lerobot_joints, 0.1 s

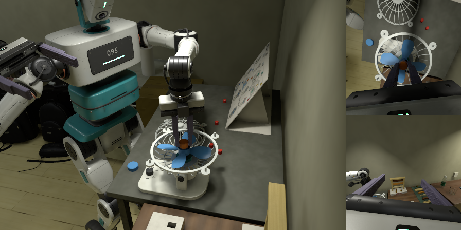R joints 31 61 40 137 -101 88 31, 414 -350 501, 96 22 -15, 20 -97 -14, 128. L joints 96 -7 -85 49 -88 97 -165, 537 -50 188, 0 0 -100, 65 76 0, 30. Torso joints 351. Base. Camera 1047 -591 773, -60 59 -54, 73 68 -6
{"right_j1.pos": 30.5, "right_j2.pos": 60.7, "right_j3.pos": 40.0, "right_j4.pos": 137.1, "right_j5.pos": -101.2, "right_j6.pos": 88.4, "right_j7.pos": 31.5, "right_grip.pos": 100, "left_j1.pos": 96.0, "left_j2.pos": -6.7, "left_j3.pos": -85.4, "left_j4.pos": 48.9, "left_j5.pos": -88.1, "left_j6.pos": 96.9, "left_j7.pos": -164.9, "left_grip.pos": 24, "t1.pos": 351.5, "forward.pos": 0.0, "left.pos": 0.0, "turn_left.pos": 0.0}

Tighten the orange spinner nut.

{"right_j1.pos": 30.5, "right_j2.pos": 60.7, "right_j3.pos": 40.0, "right_j4.pos": 137.1, "right_j5.pos": -101.2, "right_j6.pos": 88.4, "right_j7.pos": 31.5, "right_grip.pos": 100, "left_j1.pos": 96.0, "left_j2.pos": -6.7, "left_j3.pos": -85.4, "left_j4.pos": 48.9, "left_j5.pos": -88.1, "left_j6.pos": 96.8, "left_j7.pos": -165.3, "left_grip.pos": 0, "t1.pos": 351.5, "forward.pos": -0.1, "left.pos": 0.0, "turn_left.pos": 0.0}
